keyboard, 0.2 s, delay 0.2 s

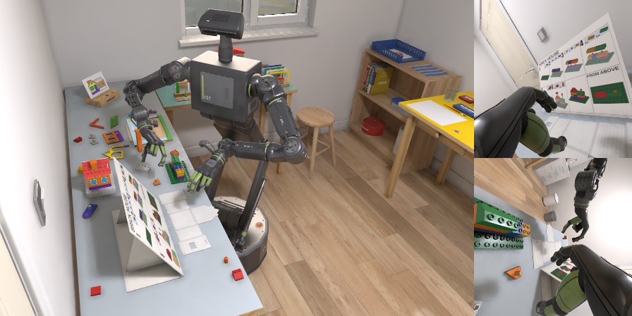R -339 996 1427, -18 82 -55, 89 -9 -44, 78, tips 15 1 124, 24 94 125, 7 94 125, -10 40 66, -21 39 59. L -136 995 1239, -39 82 -42, 33 55 77, 54, tips 15 -12 124, 23 -81 126, 7 -81 125, -10 -40 66, -21 -39 59. Base. Camera 1109, 2 56 83, 100 -3 0

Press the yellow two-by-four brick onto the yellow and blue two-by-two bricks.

L> f1 B 0 -9 1.4
